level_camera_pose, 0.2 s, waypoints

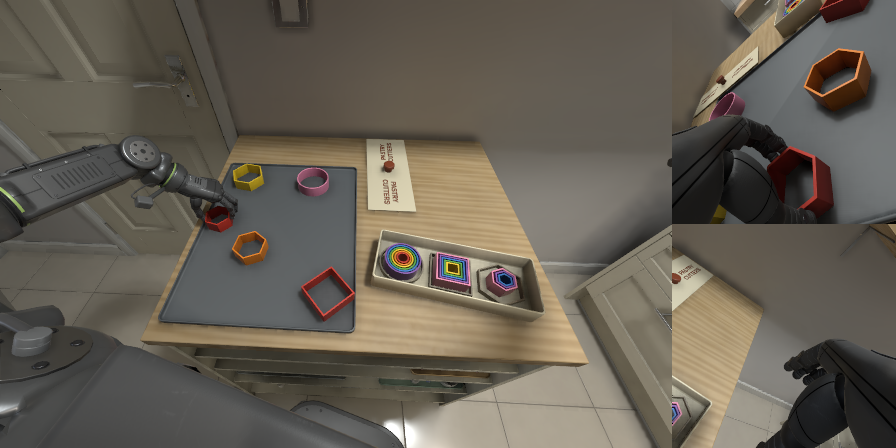R 409 207 223, 0 100 0, 32 0 95, 81, tips 13 -10 103, 18 89 104, 3 90 105, -11 90 102, -24 88 86. L -287 497 434, 0 100 0, -98 0 -21, 52, tips 13 -7 105, 20 -71 105, 5 -71 105, -8 -34 53, -17 -33 48. Base. Head 18 51. Camera 529, 0 77 63, 100 0 0
R602552306500600500532500595081t500500500i500500500m500500500r500500500l500500500 L428624359500600500402500479052t500500500i500500500m500500500r500500500l500500500 B500500500 E500500

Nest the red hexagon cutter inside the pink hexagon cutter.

L430618358500600500402500478037t501487499i500508500m500508499r500500498l501500499
